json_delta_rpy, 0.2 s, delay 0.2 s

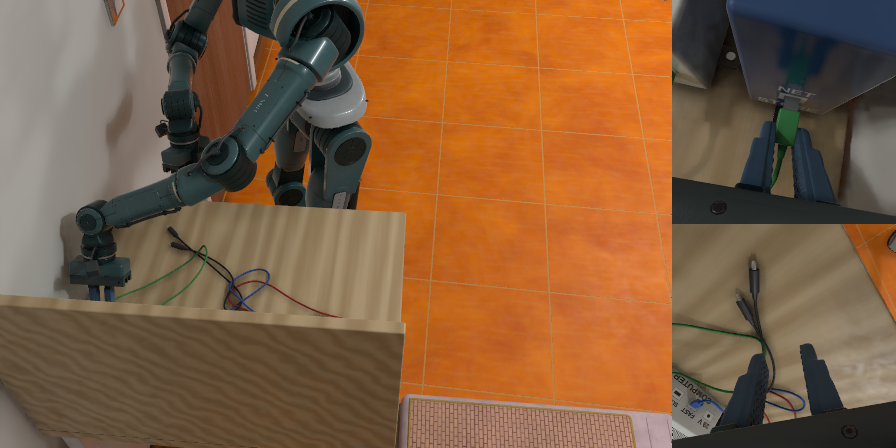R 359 200 927, 11 34 -93, -77 -56 -30, 29. L 613 392 864, 25 49 -84, 89 -46 -1, 16. Base. Camera 459 1365 2162, -22 -60 -77, -93 38 -2

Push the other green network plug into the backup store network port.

{"left": {"position": {"x": 1.0, "y": 2.4, "z": -0.5}, "grip": 0.00}}
